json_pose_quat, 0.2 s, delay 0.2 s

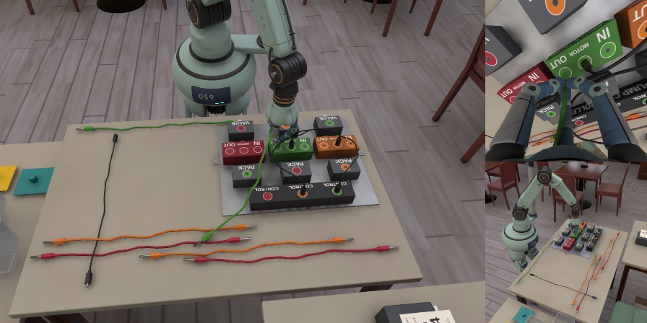R 364 236 95, 0 0 -100, 81 59 0, 3, tips 0 -11 147, 8 4 146, -8 4 147. Base. Camera 1131 138 884, -65 -1 -76, -3 100 1
{"arm": {"position": [0.364, 0.236, 0.095], "rotation": [0.001, 0.453, 0.891, 0.002], "gripper": 0.003, "thumb": [0.000, -0.011, 0.147], "index": [0.008, 0.004, 0.146], "middle": [-0.008, 0.004, 0.147]}, "base": [0.000, 0.000, 0.000]}

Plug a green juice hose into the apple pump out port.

{"arm": {"position": [0.363, 0.237, 0.068], "rotation": [0.000, 0.454, 0.891, -0.002], "gripper": 0.000, "thumb": [0.000, 0.003, 0.140], "index": [-0.009, -0.005, 0.137], "middle": [0.008, -0.005, 0.137]}}
